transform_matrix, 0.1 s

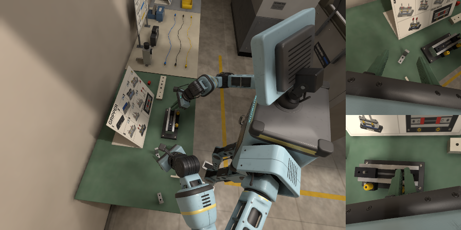R 495 -10 120, 47 31 -83, 56 -83 0, 6. L 409 317 236, 62 -24 -74, -36 -93 0, 62. Base. Camera 290 547 984, 18 -50 -85, -90 -43 6
right matrix: 0.686 0.558 0.466 0.495 0.461 -0.830 0.314 -0.010 0.562 0.000 -0.827 0.120; gripper: 0.006
left matrix: 0.694 -0.361 0.623 0.409 -0.265 -0.933 -0.245 0.317 0.670 0.005 -0.743 0.236; gripper: 0.062
base: 0.000 0.000 0.000

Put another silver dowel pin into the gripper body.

right matrix: 0.687 0.558 0.466 0.494 0.462 -0.830 0.314 -0.009 0.562 -0.001 -0.827 0.112; gripper: 0.000
